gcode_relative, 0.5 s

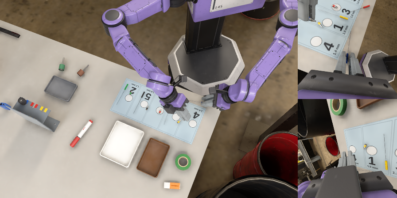R 578 -325 73, 46 40 -79, -48 -64 -60, 6. L 515 -222 17, -24 -55 -80, -91 40 0, 14. Camera 914 -465 1152, -38 1 -92, 21 98 -7

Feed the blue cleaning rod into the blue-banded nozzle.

T1 G91 G1 X0.0 Y0.0 Z0.0 A0.0 B0.0 C0.0 S0.0
T2 G91 G1 X-0.7 Y0.3 Z-0.2 A0.0 B0.0 C0.0 S0.1
